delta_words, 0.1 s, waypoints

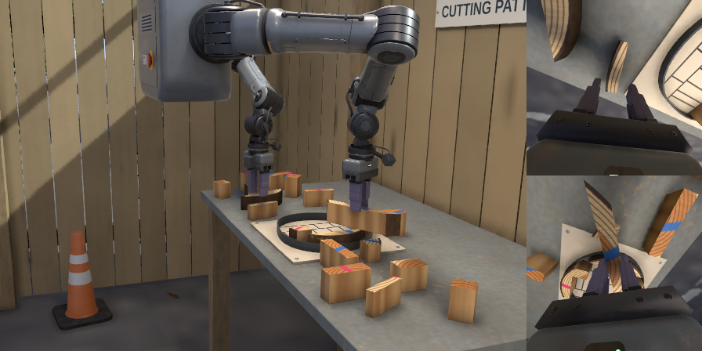R 251 380 1390, 1 100 0, -65 0 -76, 24. L -11 427 1723, 1 100 -1, 60 -1 -80, 47. Base. Camera 520, 0 21 98, 100 -1 0

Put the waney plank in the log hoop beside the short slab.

R left 27 up 1 away 34 ccw 33 close 7 L up 1 away 2 tipaway 0 B500500500
